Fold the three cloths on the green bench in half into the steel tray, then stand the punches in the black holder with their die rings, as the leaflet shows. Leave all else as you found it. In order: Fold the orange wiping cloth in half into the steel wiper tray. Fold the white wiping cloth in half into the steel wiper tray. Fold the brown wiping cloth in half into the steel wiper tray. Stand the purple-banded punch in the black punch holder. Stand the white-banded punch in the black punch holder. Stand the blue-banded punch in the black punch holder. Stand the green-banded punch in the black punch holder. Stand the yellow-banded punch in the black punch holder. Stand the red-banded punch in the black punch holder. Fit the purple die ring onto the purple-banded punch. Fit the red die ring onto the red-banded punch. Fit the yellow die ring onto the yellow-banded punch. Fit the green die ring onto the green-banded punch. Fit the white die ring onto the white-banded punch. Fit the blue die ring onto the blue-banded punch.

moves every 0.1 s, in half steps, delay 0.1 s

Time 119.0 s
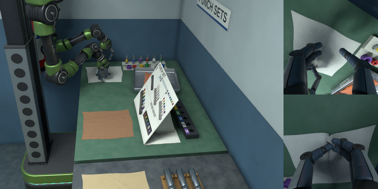C531 R442736695500600500401500487000t500497640i512510643m488510644e384692618 L442719738499600499589502546044t500531646i512470647m488469646e347689715

Rt500511495i500493498m500487496
Ri500493497m500487495
Rt500512494i500492497
Rm500486495
hold
Rt500513494
Rm500486494
R498496496i500491497m500485494 L499502494500502500500
R499492492i500491496 L499504486
R499490486t500514492 L498508478500506500500
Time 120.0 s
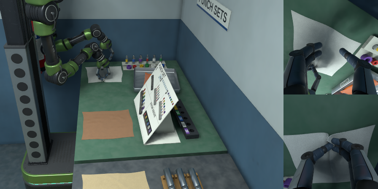C531 R442736695500600500401500487000t500498641i512510644m488509645e384692618 L442719738499600499589502546044t500531646i512470647m488469646e347689715

R502492480i500490496m500484493 L499510472500508500500
R502494476 L499512466500510500500
R503498472 L500512462500510498500
R503498468 L500514460500510498500
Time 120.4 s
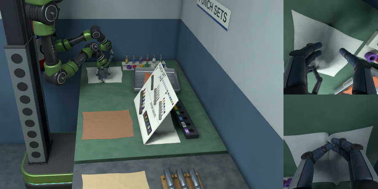C531 R443734692500600500401500487000t500498641i512509644m488509645e383692616 L442721734498600499591502542044t500531646i512470647m488469646e345689716

R503500464 L498516458500512498500
R506500460 L498516456500512500500
R506498458 L498516456500512500500
R506500454 L498514456500512500500
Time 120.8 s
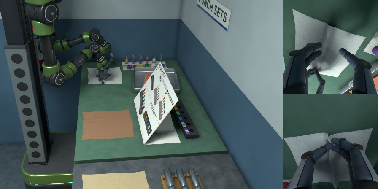C531 R443734687500600500401500487000t500498641i512509644m488509645e381692612 L442723728499600500593501537044t500531646i512470647m488469646e343689718

R509498451 L498514456500512498500
R509500449 L498514456500514498500
R509498447 L498514456500514498500
R509498447 L496512457500512500500
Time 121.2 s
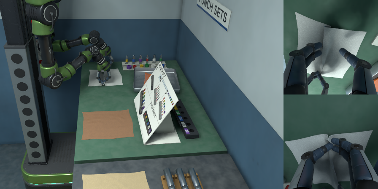C531 R445734679500600500401500487000t500498641i512509644m488509645e378692608 L443726721499600500595501530044t500531646i512470647m488469646e342688721

R507498446 L496512459500512500500
R509500447 L497508464500510498500
R509500449 L497508466498510498500
R509500453 L499506470498510500500
